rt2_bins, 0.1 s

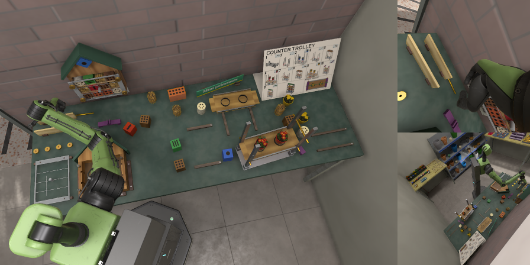R 528 -447 178, -32 -15 -93, 75 -64 -16, 9, tips 17 30 106, 18 64 107, 6 43 74, -10 40 66. Base. Camera -309 -98 1381, 13 -36 -92, -94 -33 -1

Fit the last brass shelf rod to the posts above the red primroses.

0 131 126 127 128 125 126 231 128 128 128 128 128 128 128 128 128 128 128 128 128 128 128
